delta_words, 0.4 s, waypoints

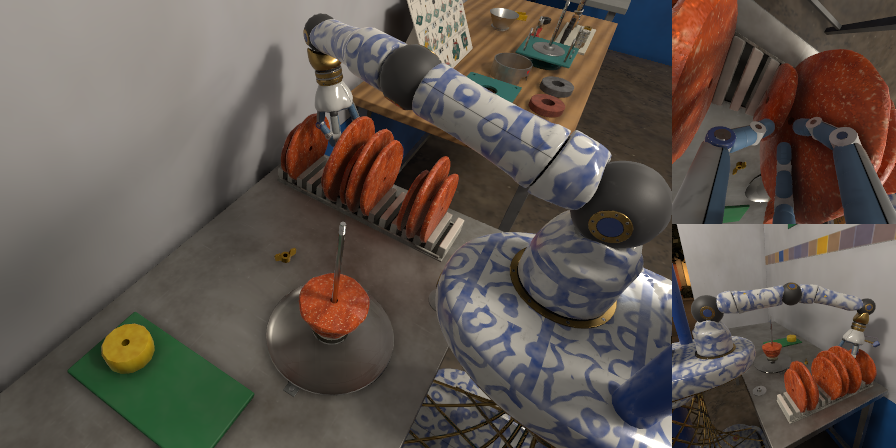R 55 608 883, 24 96 -15, 81 -28 -52, 25, tips 0 -21 147, 18 10 147, -18 10 147. Base. Camera 767, 5 71 70, 100 -7 0

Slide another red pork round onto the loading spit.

R down 48 tipaway 0 open 1t500500500i500500500m500500500
